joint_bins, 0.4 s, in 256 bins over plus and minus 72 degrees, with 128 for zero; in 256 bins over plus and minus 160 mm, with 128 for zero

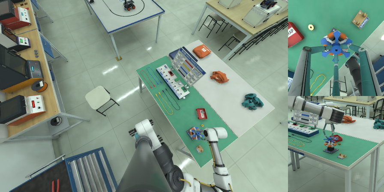R joints 60 51 -78 117 68 -89 -122, 494 -208 129, -1 0 -100, -99 -12 1, 28, tips 0 -20 198, 19 11 199, -17 10 199. Torso joints 484. Base. Camera 3 41 1183, 16 33 -93, 89 -46 0

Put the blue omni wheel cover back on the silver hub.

127 127 127 126 127 128 129 19 128 128 128 128 128 128 128 128 128 128 128 128 128
